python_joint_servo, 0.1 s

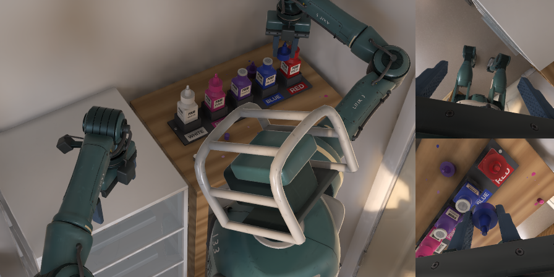R joints 51 115 -42 92 -74 101 -126, 244 -610 161, -1 -1 -100, -93 -37 1, 35. L joints 137 24 -97 98 -46 97 -106, 348 58 274, 0 0 -100, 0 -100 0, 110. Torso joints 266. Base. Camera -120 653 1336, 27 -59 -77, -89 -45 3
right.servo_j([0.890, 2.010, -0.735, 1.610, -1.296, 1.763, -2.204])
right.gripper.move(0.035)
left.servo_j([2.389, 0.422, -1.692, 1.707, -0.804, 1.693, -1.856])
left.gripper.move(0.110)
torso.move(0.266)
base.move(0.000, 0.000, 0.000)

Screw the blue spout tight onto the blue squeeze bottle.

right.servo_j([0.823, 1.941, -0.643, 1.577, -1.326, 1.782, -2.585])
right.gripper.move(0.025)
left.servo_j([2.390, 0.422, -1.692, 1.705, -0.803, 1.694, -1.856])
